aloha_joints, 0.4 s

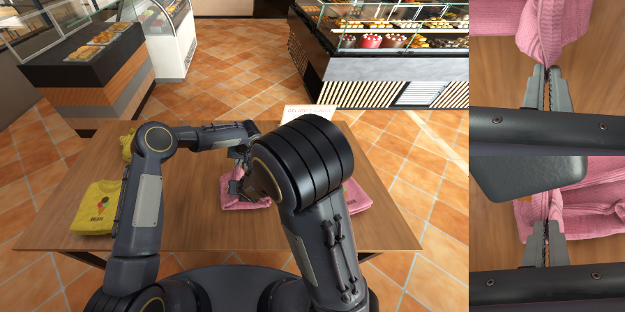R joints -58 49 -37 123 -24 -5 57, 443 -21 944, 48 14 -86, 1 -99 -16, 4. L joints -10 69 33 68 -68 71 -120, 582 -14 942, 19 15 -97, 0 99 16, 5. Torso joints 582. Base. Head 0 49. Camera 52 0 1593, 66 0 -75, 0 -100 0
[-0.173, 1.197, 0.579, 1.193, -1.192, 1.246, -2.097, 0.05, -1.014, 0.848, -0.642, 2.146, -0.415, -0.081, 0.997, 0.03, 0.582, 0.000, 0.000, 0.000, 0.000, 0.850]

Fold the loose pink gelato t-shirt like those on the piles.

[-0.229, 1.296, 0.550, 1.118, -1.226, 1.251, -2.066, 0.06, -0.910, 0.917, -0.635, 2.185, -0.427, -0.251, 0.971, 0.02, 0.582, 0.000, 0.000, 0.000, 0.002, 0.850]
